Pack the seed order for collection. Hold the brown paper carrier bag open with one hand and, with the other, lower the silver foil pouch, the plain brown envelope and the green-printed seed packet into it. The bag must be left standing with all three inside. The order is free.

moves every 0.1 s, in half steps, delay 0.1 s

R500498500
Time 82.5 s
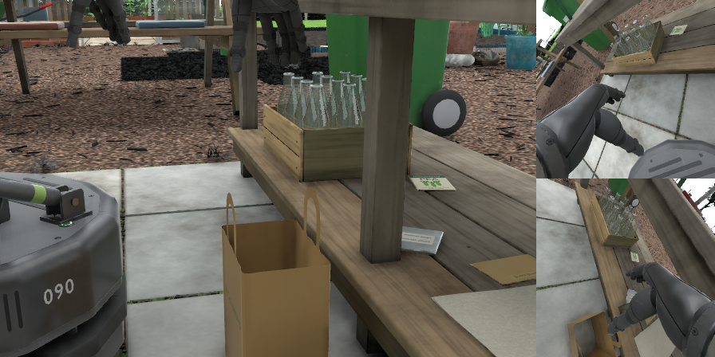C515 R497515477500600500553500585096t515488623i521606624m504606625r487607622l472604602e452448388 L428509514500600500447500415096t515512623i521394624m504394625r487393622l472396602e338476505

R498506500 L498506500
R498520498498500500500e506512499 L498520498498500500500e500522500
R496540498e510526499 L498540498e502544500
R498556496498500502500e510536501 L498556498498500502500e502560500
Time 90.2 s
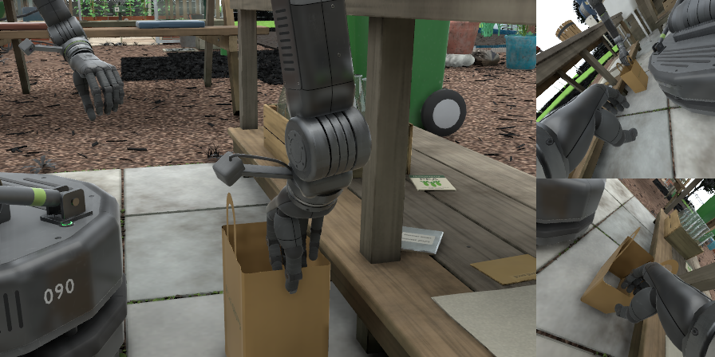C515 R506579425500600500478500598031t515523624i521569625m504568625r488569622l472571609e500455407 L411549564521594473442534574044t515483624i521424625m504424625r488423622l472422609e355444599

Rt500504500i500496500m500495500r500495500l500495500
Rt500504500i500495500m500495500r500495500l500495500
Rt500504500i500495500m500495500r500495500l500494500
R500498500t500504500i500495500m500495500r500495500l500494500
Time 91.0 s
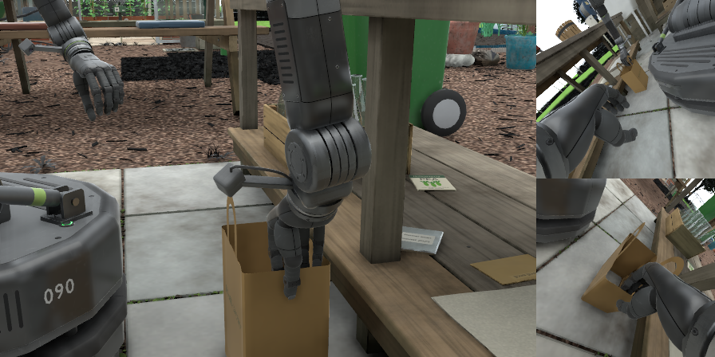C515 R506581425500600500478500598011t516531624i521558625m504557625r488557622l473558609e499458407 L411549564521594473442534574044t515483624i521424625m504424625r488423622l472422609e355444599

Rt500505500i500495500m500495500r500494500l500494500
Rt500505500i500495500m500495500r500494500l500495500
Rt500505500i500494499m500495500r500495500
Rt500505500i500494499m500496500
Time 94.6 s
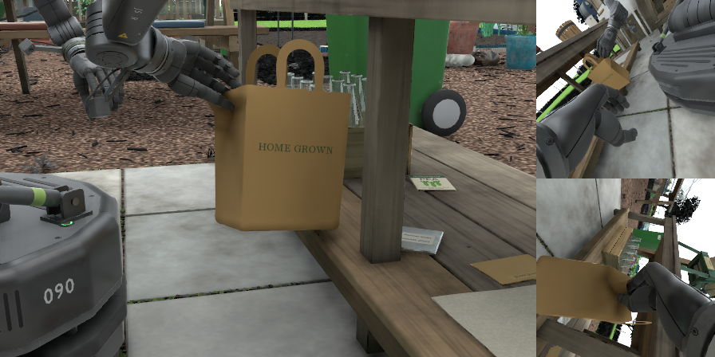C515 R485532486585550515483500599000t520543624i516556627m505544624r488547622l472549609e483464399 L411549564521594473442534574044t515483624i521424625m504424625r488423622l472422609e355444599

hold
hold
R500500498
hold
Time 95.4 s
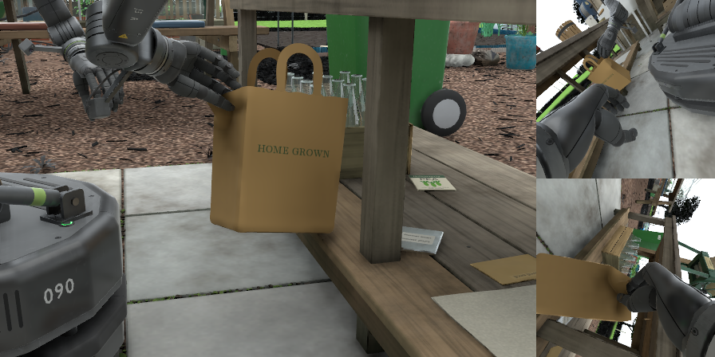C515 R485532486585550515483500599000t520543624i516556627m505543624r488547622l472549609e483464399 L411549564521594473442534574044t515483624i521424625m504424625r488423622l472422609e355444599

hold
hold
hold
hold
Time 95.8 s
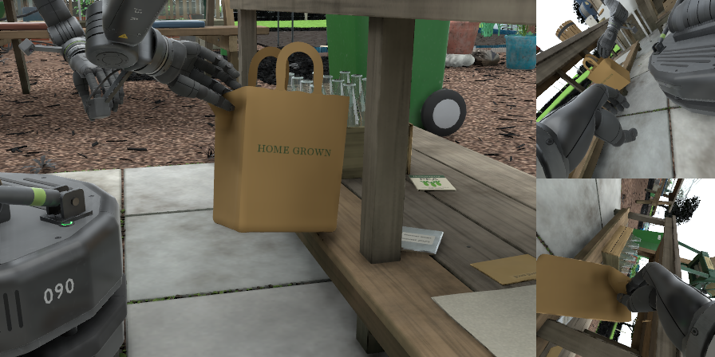C515 R485532486585550515483500599000t520543624i516556627m505543624r488547622l472549609e483464399 L411549564521594473442534574044t515483624i521424625m504424625r488423622l472422609e355444599

hold
hold
hold
hold
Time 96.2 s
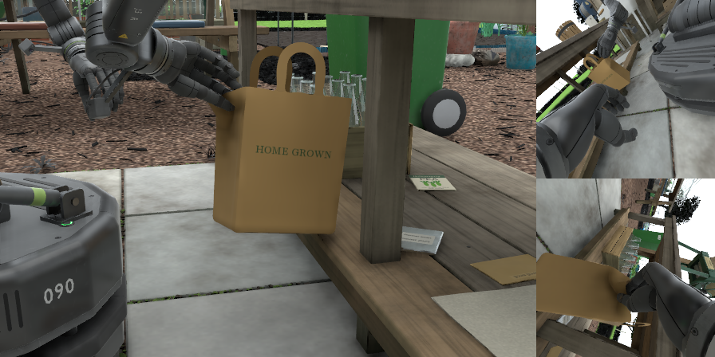C515 R485532486585550515483500599000t520543624i516556627m505543623r488547622l472549609e483464399 L411549564521594473442534574044t515483624i521424625m504424625r488423622l472422609e355444599

hold
hold
hold
hold
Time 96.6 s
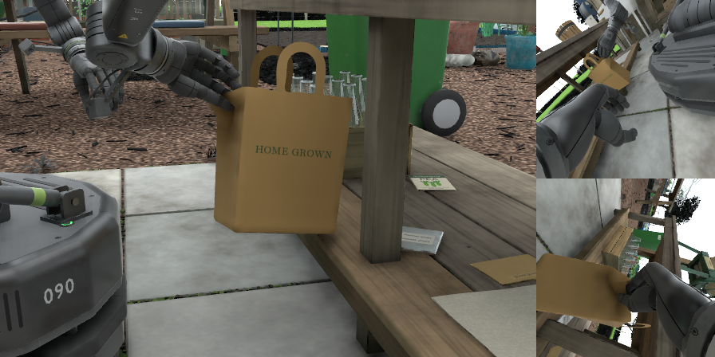C515 R485532486585550515483500599000t520543624i516555627m505543623r488547622l472549609e483464399 L411549564521594473442534574044t515483624i521424625m504424625r488423622l472422609e355444599

hold
hold
hold
hold
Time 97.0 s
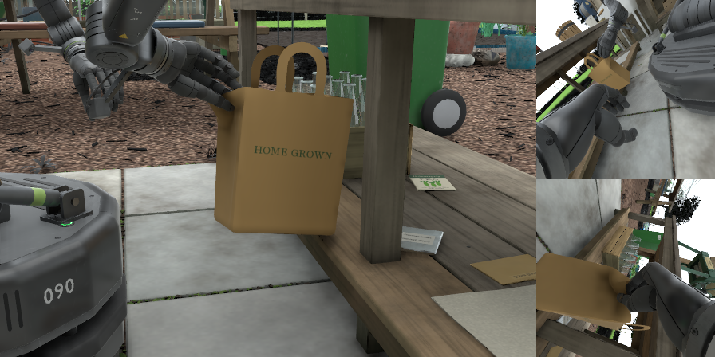C515 R485532486585550515483500599000t520543624i516555627m505543623r488547622l472549609e483464399 L411549564521594473442534574044t515483624i521424625m504424625r488423622l472422609e355444599

hold
hold
hold
hold
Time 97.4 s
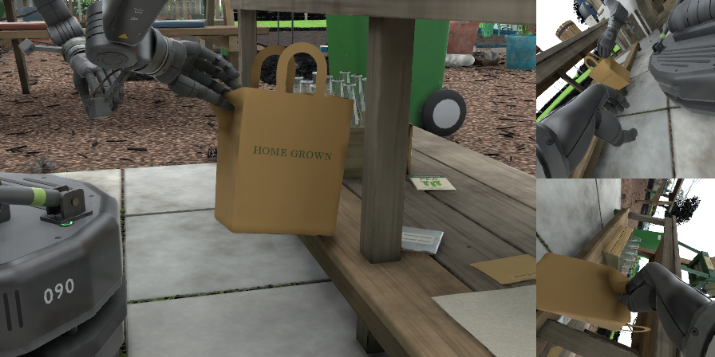C515 R485532486585550515483500599000t520544624i516555627m505543623r488547622l472549609e483464399 L411549564521594473442534574044t515483624i521424625m504424625r488423622l472422609e355444599

hold
hold
hold
hold
hold
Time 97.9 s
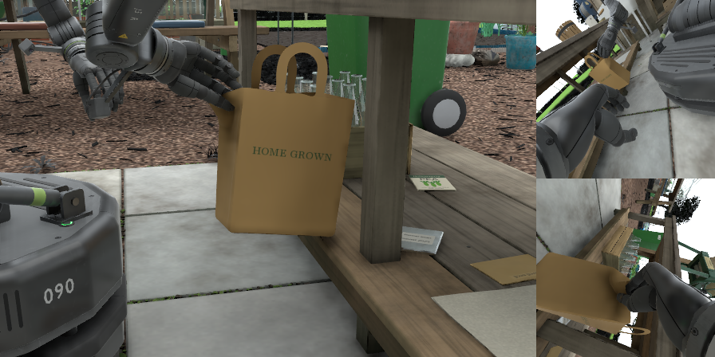C515 R485532486585550515483500599000t520544624i516555627m505543623r488547622l472549609e483464399 L411549564521594473442534574044t515483624i521424625m504424625r488423622l472422609e355444599

hold
hold
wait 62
R496486504501500494500
R491476511502498484500
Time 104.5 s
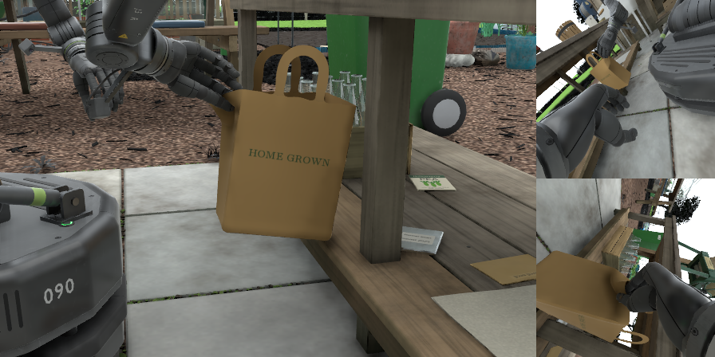C515 R485532486585550515483500599000t521544624i516555626m505542623r488547622l472549609e483464399 L411549564521594473442534574044t515483624i521424625m504424625r488423622l472422609e355444599

R488466521503498475500
R490466533505498471500
R492474555507498469500
R494486571507498469500
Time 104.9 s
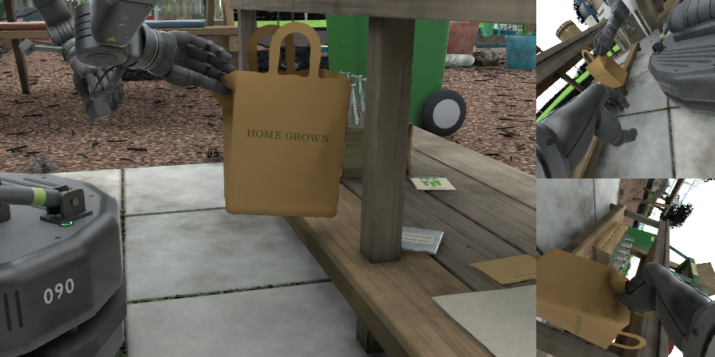C515 R483525491592535517482500598000t521543624i516555626m505542623r488547622l472549609e479468399 L411549564521594473442534574044t515483624i521424625m504424625r488423622l472422609e355444599

R497496581507500471500
R499500581505500473500
R500502576505500475500
R499500566504498479500e482548552
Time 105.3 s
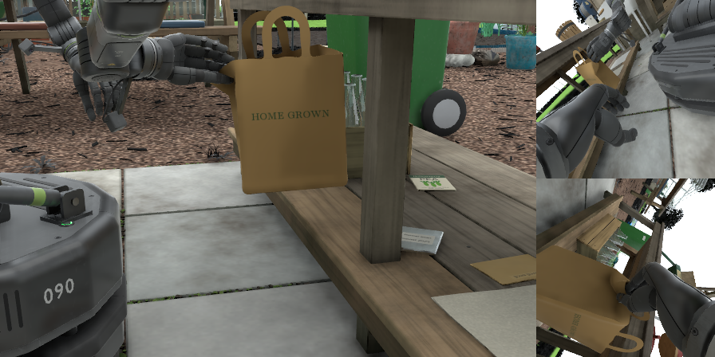C515 R483524507597515518482500598000t521543624i516555626m505542623r488547622l472549609e470482407 L411549564521594473442534574044t515483624i521424625m504424625r488423622l472422609e355444599

R500500552504498483500e491536545
R498498538503498488500
R498500520501500494500
L500498498
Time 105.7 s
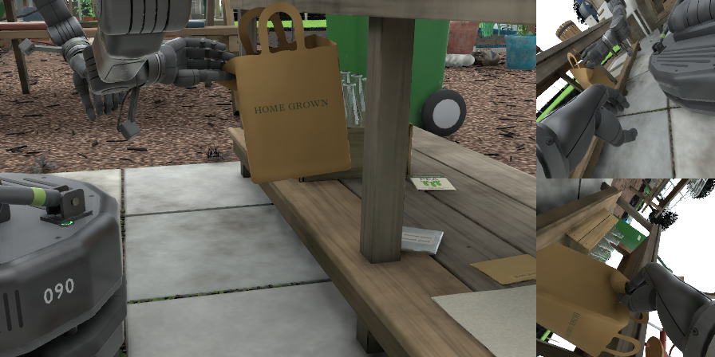C515 R483524517598504519481500598000t521543624i516555626m505542623r488547622l472549609e466490416 L411549564521594473442534574044t515483624i521424625m504424625r488423622l472422609e355444599

hold
hold
hold
hold
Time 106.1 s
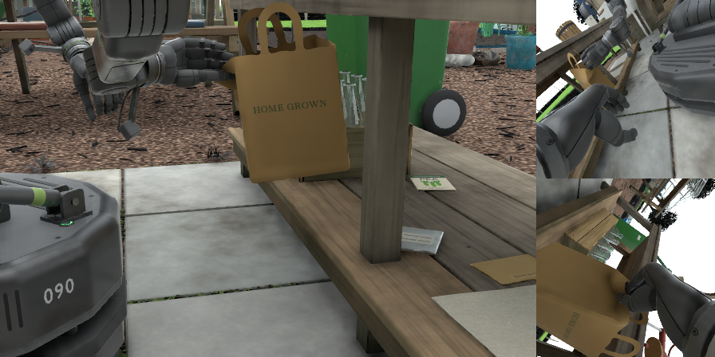C515 R483524517598504519481500598000t521543624i516555626m505542623r488547622l472549609e466491417 L411549564521594473442534574044t515483624i521424625m504424625r488423622l472422609e355444599

hold
hold
hold
hold
hold
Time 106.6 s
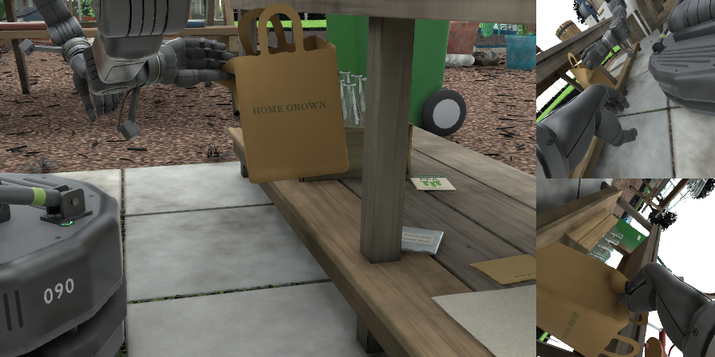C515 R483524517598504519481500598000t521543624i516555626m505542623r488547622l472549609e466491417 L411549564521594473442534574044t515483624i521424625m504424625r488423622l472422609e355444599

hold
hold
hold
hold
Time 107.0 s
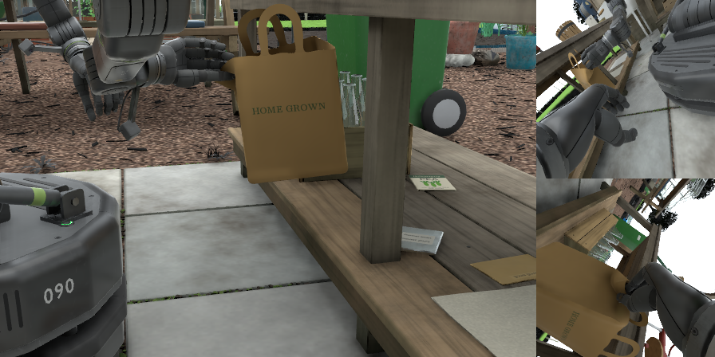C515 R483524517598504519481500598000t521543624i516555626m505542623r488547622l472549609e466491417 L411549564521594473442534574044t515483624i521424625m504424625r488423622l472422609e355444599

hold
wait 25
R515510508
R532522521500498500500
R556528534500496500500
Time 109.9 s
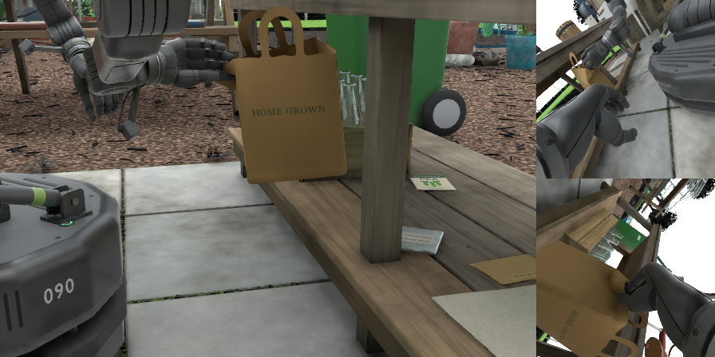C515 R484525518598504519481500598000t521543624i516554626m505542623r488547622l472549609e466491417 L411549564521594473442534574044t515483624i521424625m504424625r488423622l472422609e355444599

R571526540500496500500
R583514543500496500500
R587504543e550496535
R591498544500496500500
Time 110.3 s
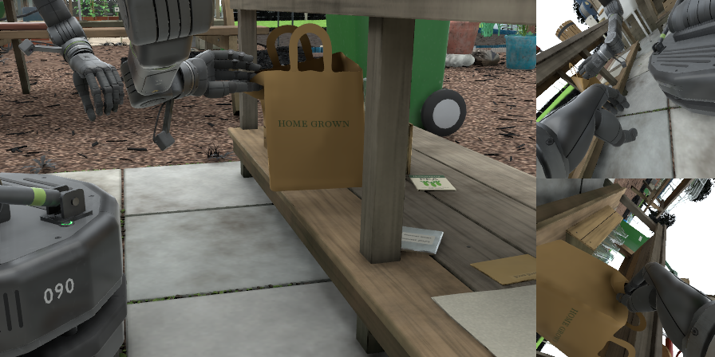C515 R497530526598503521479500598000t521543624i516554626m505542623r488547622l472549609e472492423 L411549564521594473442534574044t515483624i521424625m504424625r488423622l472422609e355444599

R591496544
R589498542
R589496542500498502500
R591496544500496502500
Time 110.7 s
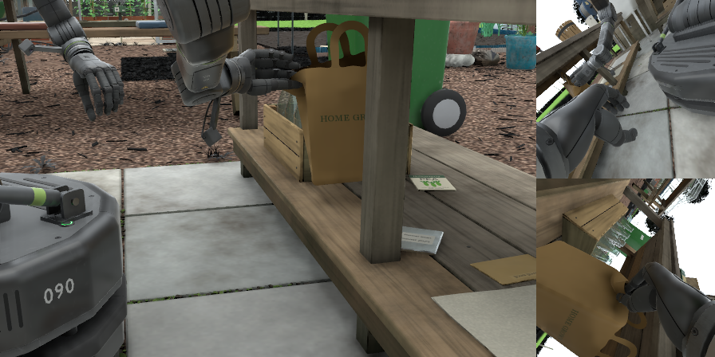C515 R515530534597503522477500597000t521543624i516554626m505541622r488547622l472549609e481491430 L411549564521594473442534574044t515483624i521424625m504424625r488423622l472422609e355444598

R587496543500496500500
R579498538
R570496534500498500500
R555496528
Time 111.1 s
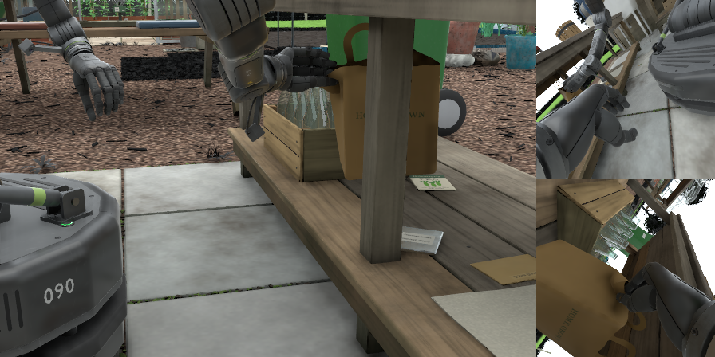C515 R533530543597503524476500597000t521543624i516554626m505541622r488547622l472549609e488490438 L411549564521594473442534574044t515483624i521424625m504424625r488423622l472422609e355444598

R541496522500498500500
R521498512
R508498503
hold
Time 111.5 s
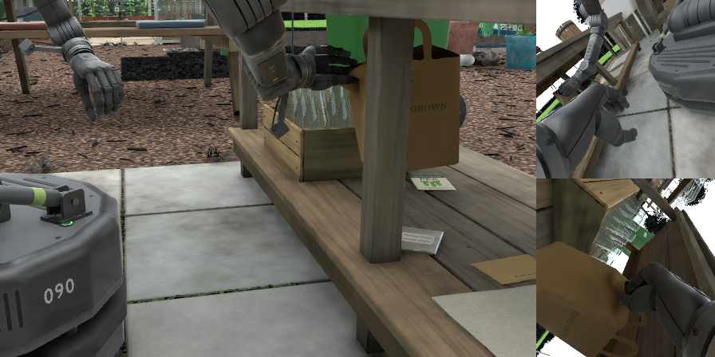C515 R542530547597504525475500597000t521543624i516554626m505541622r488547622l472549609e491490443 L411549564521594473442534574044t515483624i521424625m504424625r488423622l472422609e355444598

hold
hold
hold
R498496500
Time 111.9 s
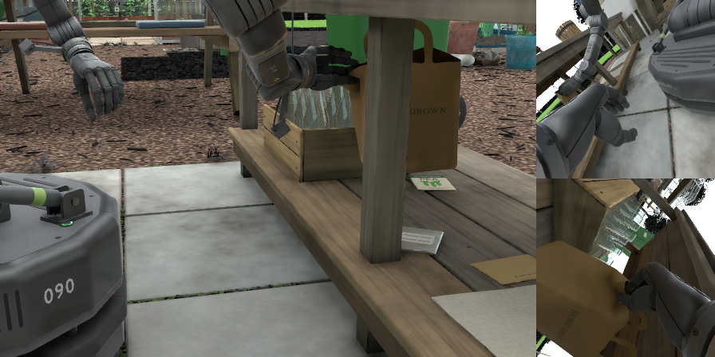C515 R542530547597504525475500597000t521543624i516554626m505541622r488547622l472549609e492490443 L411549564521594473442534574044t515483624i521424625m504424625r488423622l472422609e355444598

hold
hold
hold
hold
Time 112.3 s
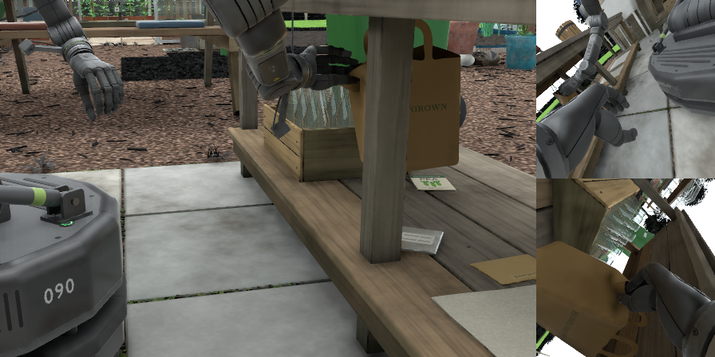C515 R542530548597504525475500597000t521543624i516554626m505541622r488547622l472549609e492490443 L411549564521594473442534574044t515483624i521424625m504424625r488423622l472422609e355444598

R498496500e476518499
Re447534498
Re430542500
Re428538506
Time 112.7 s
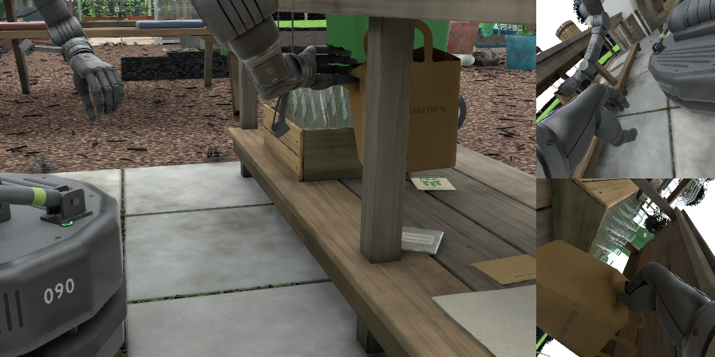C515 R542530548597504525475500597000t521543624i516554626m505541622r488547622l472549609e487493442 L411549564521594473442534574044t515483624i521424625m504424625r488423622l472422609e355444599

Re431534512
Re434530517
Re442524519
Re448518520
